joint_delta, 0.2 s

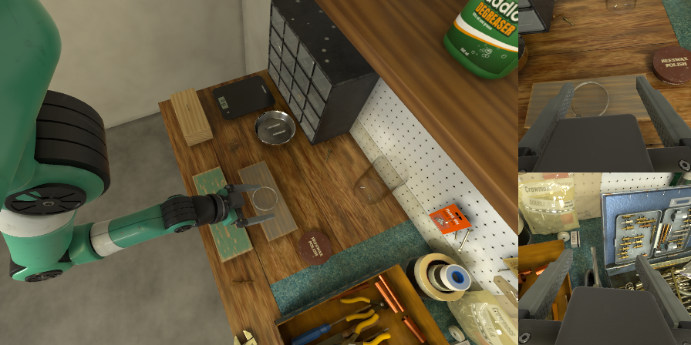R joints 0 12 98 0 -53 0, 535 -200 192, 84 0 -54, 0 -100 0, 80. L joints 16 -43 133 -4 -38 5, 230 277 132, 74 26 -62, 33 -95 0, 80. Torso joints 628. Base. Camera 204 61 781, 3 43 -90, 100 -7 0

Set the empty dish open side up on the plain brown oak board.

done
